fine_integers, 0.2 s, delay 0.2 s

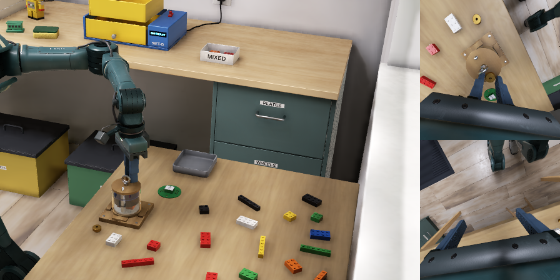R 341 -239 165, 0 0 -100, 0 100 0, 110. L 530 186 106, 0 0 -100, -79 62 0, 25. Base. Camera 1274 -1007 946, -36 81 -46, 90 43 5
34106,-23890,16538,3,31411,-6,11000,53035,18629,10606,13733,-28254,-58,2462,0,0,0

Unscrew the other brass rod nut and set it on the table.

34126,-23893,16530,4,31409,1,11000,52827,18665,10570,20190,-24092,-39,0,-7,10,0
